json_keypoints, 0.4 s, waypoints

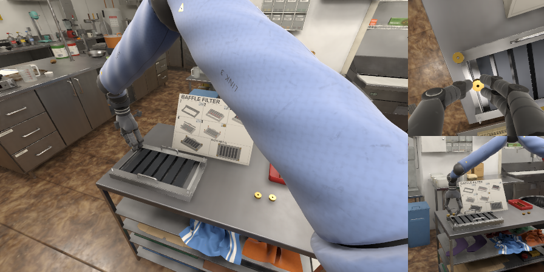R 866 222 92, 0 0 -100, -74 -68 0, 15, tips 0 -18 176, 15 17 177, -15 21 178. Head -9 35. Camera 144 -14 634, 80 -12 -58, -15 -99 0
{"arm": {"points": [865.7, 222.3, 212.5, 878.9, 233.7, 92.5, 853.3, 210.2, 92.5], "thumb": [0.0, -18.3, 176.4], "index": [15.2, 16.9, 177.1], "middle": [-15.2, 21.0, 178.0]}, "head": [-0.154, 0.617]}

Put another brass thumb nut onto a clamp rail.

{"arm": {"points": [823.2, 247.3, 211.7, 823.5, 257.9, 91.7, 822.5, 237.3, 91.7], "thumb": [0.0, -9.6, 173.1], "index": [15.2, 12.4, 175.5], "middle": [-15.2, 11.1, 175.0]}}
